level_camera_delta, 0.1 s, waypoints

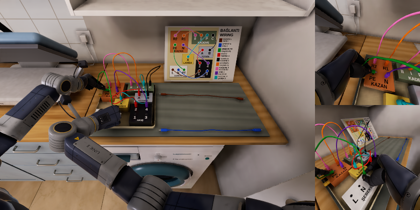R -191 476 395, -11 69 72, 94 -17 30, 0, tips 18 36 124, 16 56 126, 7 45 62, -10 43 56, -22 42 51. L -278 476 548, 55 79 28, 47 -3 -88, 0, tips 14 -41 125, 17 -51 125, 7 -45 63, -10 -43 56, -22 -42 51. Base. Head 0 48. Camera 1454, 0 75 67, 100 0 0

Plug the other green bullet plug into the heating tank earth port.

R501510501500501501501t500529487i506470485m500500501r500500500l500500500 L500500501500499500500t502489496i502511496m500500501r500500501l500500500 B500500500 E499499
